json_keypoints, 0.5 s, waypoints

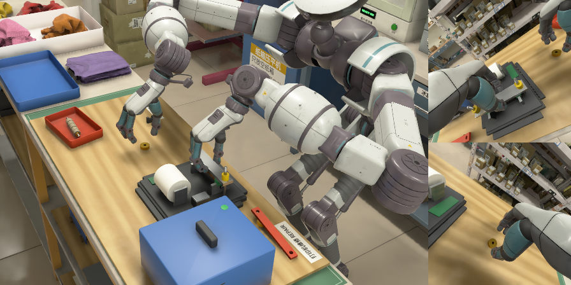R 751 -113 920, -1 -1 -100, 100 -3 -1, 50, tips 22 23 154, 30 93 155, 6 93 154. L 673 136 951, -2 0 -100, -100 2 2, 27, tips 21 -33 156, 31 -80 156, 4 -80 157. Base. Camera 1303 1100 1815, -46 -68 -57, -84 54 3
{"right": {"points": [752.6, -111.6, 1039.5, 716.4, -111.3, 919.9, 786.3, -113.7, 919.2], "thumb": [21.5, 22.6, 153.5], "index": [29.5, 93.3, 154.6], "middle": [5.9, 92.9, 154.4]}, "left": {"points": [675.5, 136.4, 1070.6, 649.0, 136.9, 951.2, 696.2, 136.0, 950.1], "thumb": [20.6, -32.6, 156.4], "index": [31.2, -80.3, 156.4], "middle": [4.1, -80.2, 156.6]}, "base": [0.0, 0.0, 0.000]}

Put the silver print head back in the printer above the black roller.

{"right": {"points": [752.2, -110.2, 1040.3, 716.1, -111.2, 920.6, 786.5, -113.6, 920.1], "thumb": [21.4, 23.2, 153.5], "index": [29.5, 93.4, 154.6], "middle": [5.9, 93.0, 154.4]}, "left": {"points": [675.5, 136.2, 1070.6, 645.3, 137.6, 951.3, 699.9, 135.4, 950.0], "thumb": [21.0, -28.9, 155.6], "index": [31.2, -87.7, 155.5], "middle": [4.0, -87.3, 156.0]}, "base": [0.2, -0.2, 0.000]}
